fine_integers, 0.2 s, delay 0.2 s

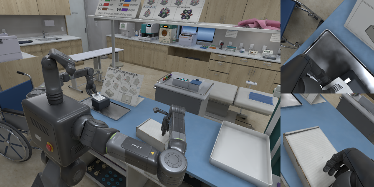R 406 -365 153, -15 12 -98, 90 42 -9, 34, tips 15 22 124, 21 71 125, 4 72 126, -12 72 122, -27 74 109. L 569 400 91, -7 -67 -74, -8 -74 67, 0, tips 15 -35 125, 21 -48 125, 4 -52 124, -13 -48 122, -28 -58 109. Base. Camera -326 -657 788, 75 48 -45, 56 -83 4
40632,-36513,15276,-15970,-24815,-305,3422,1458,2225,12415,2074,7133,12538,433,7161,12555,-1250,7153,12158,-2743,7431,10938,56926,40047,9095,24025,-1306,-501,0,1485,-3509,12475,2059,-4839,12492,431,-5173,12442,-1300,-4774,12201,-2777,-5769,10900,0,0,0

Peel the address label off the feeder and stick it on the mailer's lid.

40644,-36500,15278,-15972,-24814,-291,3443,1452,2195,12419,2072,7153,12541,436,7180,12561,-1252,7147,12162,-2746,7413,10938,56920,40082,8918,24054,-1302,-523,0,1593,-4199,12280,2067,-5000,12496,384,-5232,12487,-1297,-4742,12193,-2745,-5930,10881,1,0,-1
